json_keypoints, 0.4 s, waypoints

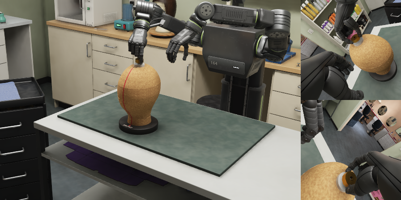R 671 -102 1154, 2 -3 -100, 90 43 1, 11, tips 3 25 105, 21 60 106, 5 38 58, -9 35 52, -18 34 47. L 594 18 1164, 0 0 -100, -87 50 0, 45, tips 13 -10 104, 18 -68 105, 3 -68 106, -11 -69 102, -23 -70 91. Base. Camera 1912 843 1591, -76 -54 -36, -59 81 2
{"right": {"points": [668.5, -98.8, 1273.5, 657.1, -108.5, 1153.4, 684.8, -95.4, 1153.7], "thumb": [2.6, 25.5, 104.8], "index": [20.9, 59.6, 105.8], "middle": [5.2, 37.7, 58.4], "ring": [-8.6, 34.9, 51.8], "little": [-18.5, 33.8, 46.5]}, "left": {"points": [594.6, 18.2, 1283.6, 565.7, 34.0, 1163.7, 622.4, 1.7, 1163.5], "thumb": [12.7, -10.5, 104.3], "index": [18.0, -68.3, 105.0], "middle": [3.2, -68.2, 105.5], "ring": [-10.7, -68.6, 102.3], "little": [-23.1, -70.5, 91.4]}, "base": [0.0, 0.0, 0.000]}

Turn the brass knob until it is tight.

{"right": {"points": [668.6, -98.8, 1273.4, 662.0, -106.3, 1153.4, 680.1, -97.7, 1153.6], "thumb": [16.1, 35.4, 101.9], "index": [12.6, 50.8, 103.8], "middle": [5.2, 37.6, 58.4], "ring": [-8.6, 34.9, 52.0], "little": [-17.9, 33.8, 45.7]}, "left": {"points": [594.6, 18.1, 1283.7, 565.8, 33.9, 1163.8, 622.3, 1.7, 1163.6], "thumb": [12.8, -10.2, 104.1], "index": [17.9, -69.0, 104.9], "middle": [3.1, -68.7, 105.4], "ring": [-10.5, -68.4, 102.3], "little": [-23.1, -70.6, 91.4]}}
